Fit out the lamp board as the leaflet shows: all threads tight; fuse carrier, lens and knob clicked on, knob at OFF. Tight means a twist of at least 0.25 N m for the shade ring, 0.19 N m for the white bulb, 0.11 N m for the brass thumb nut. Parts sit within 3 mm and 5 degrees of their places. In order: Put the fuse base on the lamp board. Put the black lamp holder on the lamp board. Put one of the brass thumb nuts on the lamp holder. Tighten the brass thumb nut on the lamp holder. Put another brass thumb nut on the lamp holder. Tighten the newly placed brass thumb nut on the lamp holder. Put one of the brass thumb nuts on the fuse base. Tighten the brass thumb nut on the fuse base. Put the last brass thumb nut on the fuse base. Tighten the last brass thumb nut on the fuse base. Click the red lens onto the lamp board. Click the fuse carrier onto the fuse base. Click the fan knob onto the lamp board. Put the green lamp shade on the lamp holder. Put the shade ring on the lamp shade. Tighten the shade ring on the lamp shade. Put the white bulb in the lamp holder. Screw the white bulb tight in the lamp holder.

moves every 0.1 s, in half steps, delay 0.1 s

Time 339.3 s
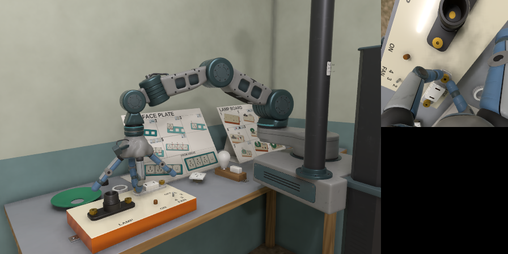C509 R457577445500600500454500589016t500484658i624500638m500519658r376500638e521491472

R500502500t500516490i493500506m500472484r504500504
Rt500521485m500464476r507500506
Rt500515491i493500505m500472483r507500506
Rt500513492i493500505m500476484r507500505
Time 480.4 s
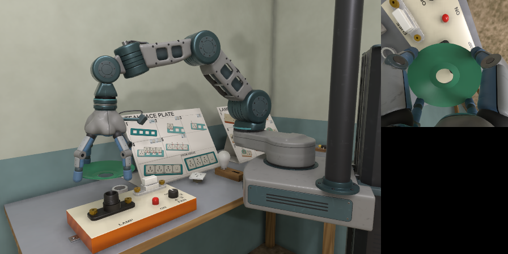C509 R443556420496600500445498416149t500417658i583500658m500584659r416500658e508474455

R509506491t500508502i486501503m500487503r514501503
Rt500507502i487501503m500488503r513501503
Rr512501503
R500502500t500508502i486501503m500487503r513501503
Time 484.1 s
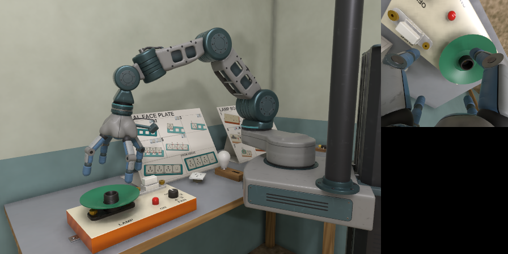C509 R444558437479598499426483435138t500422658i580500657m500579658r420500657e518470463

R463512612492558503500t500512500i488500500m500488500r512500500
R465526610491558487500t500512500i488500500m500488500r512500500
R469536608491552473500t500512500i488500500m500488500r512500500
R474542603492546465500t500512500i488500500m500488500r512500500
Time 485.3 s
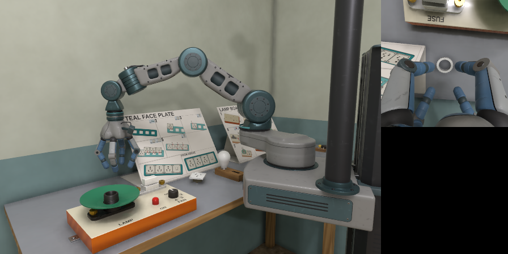C509 R434569478500600500400500497064t500459658i542500658m500542658r457500658e502482480

R500550498t500499500i499500500m500499500r501500500
R500562498i502500501m500502501
R500562500500500502500t500498501
R500554500
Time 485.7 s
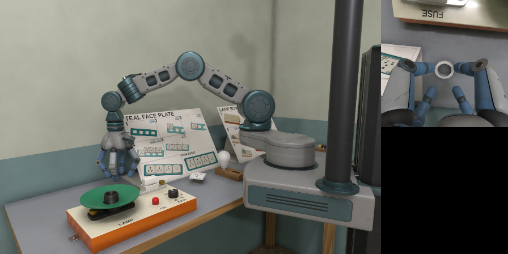C509 R434580477501600500400501497061t500460657i540500657m500539657r460500657e500485480

R502544500
R500534500
R500526500
R500516500
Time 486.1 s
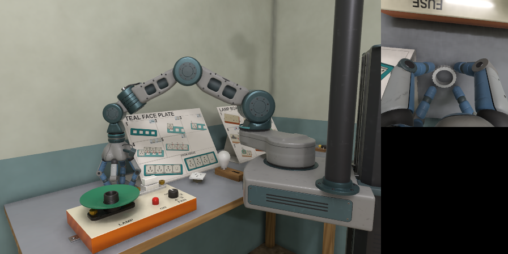C509 R434589477500600500400500497062t500459658i540500657m500540658r460500657e498489479

hold
hold
hold
Rt500505500i495500500m500495500r505500500
hold
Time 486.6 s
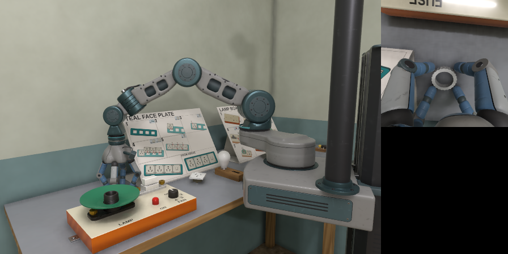C509 R434590477500600500400500497062t500459658i540500657m500540658r460500657e497490479

Rt500505500i495500500
Rt500506498i491500497m500490497r509500497
Rt500512496i482500494m500482494r518500494
Rt500510496i484500494m500483494r516500494
Rt500509497i486500495m500485495r514500495
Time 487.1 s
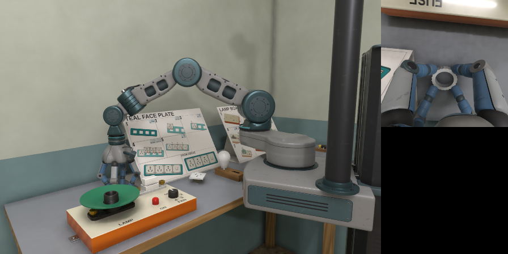C509 R434590477500600500400500497050t500466657i534500657m500534657r466500657e497490479

Rm500486495r513500496
Rt500508498i487500496
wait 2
R500494500t500507498i488500496m500488496r512500496
R500484498i489500497r511500497
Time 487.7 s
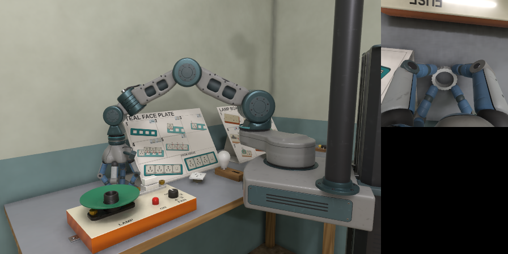C509 R434590477500600500400500497050t500466657i534500657m500534657r466500657e497490479

R501470492500494502500t500506498i490500497m500489496r510500497
R504458481501486508500
R507450471506470517500i491500497m500490497r509500497e549468487
R508448465509454525500e567460485
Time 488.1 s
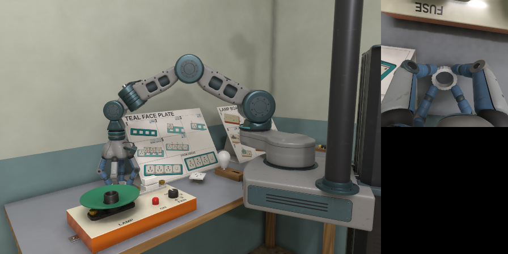C509 R434586476498600500400498494050t500466657i534500657m500534657r466500657e500486479

R510454463513446531500
R508460463515444533500t500505498
R510464463519444530500
R510468463521446530500
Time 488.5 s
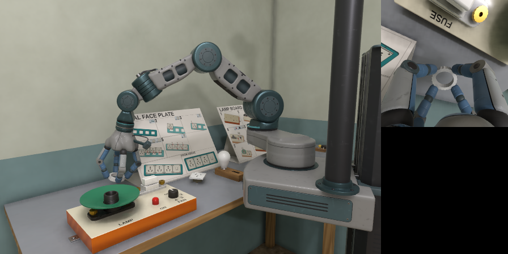C509 R435574468475597504413479456050t500465657i534500657m500534657r466500657e515478475

R510472463523446530500t500507498i489500496m500488496r511500496
R512472465527446527500t500508497i487500495m500486495r513500495
R512474465529446523500t500509497i486500495r514500495
R512474461530446519500
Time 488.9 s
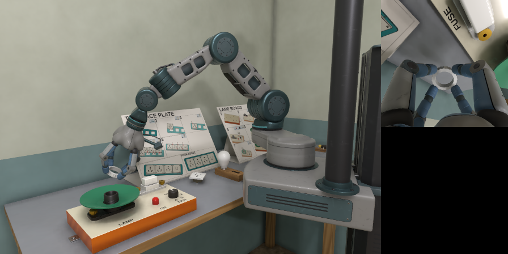C509 R436568461455589505439474425050t500465657i534500657m500534657r466500657e526471471

R510476461531444513500i485500495m500484494r515500495
R510474461533444509500
R510476459534444502500
R512476461534444496500
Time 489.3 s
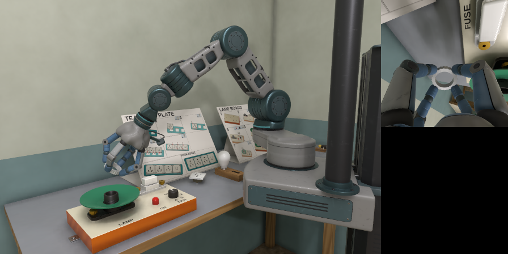C509 R439562452442581503484491402049t500466657i534500657m500534657r466500657e532468469

R512476461533446489500
R510476461530446483500
R508476461528446477500
R506476461525444473500e475506491
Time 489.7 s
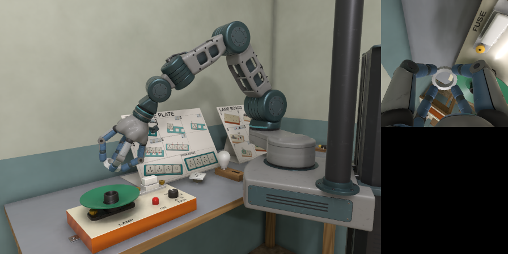C509 R441557444445584500520513403049t500466657i534500657m500534657r466500657e533465467

R506478459523444471500
R508478459521446470500
R506480457519446468500
R505480453517444466500
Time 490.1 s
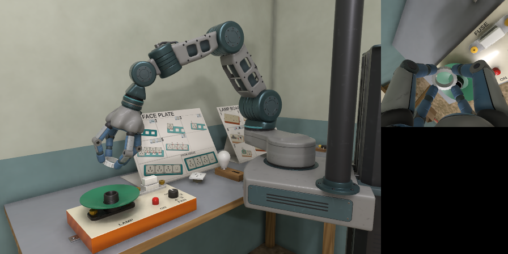C509 R444552434466594497564521426049t500466657i534500657m500534657r466500657e526466465

R505482447512444465500
R504486445511446467500
R501494452507456475500
R498500460504468483500
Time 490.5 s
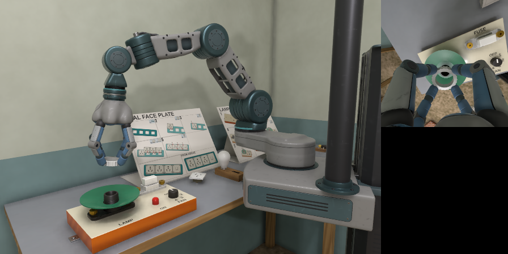C509 R445548423492600498592507461049t500466657i534500657m500534657r466500657e513469457

R500502478501482490500
hold
R500500502500500500500
hold
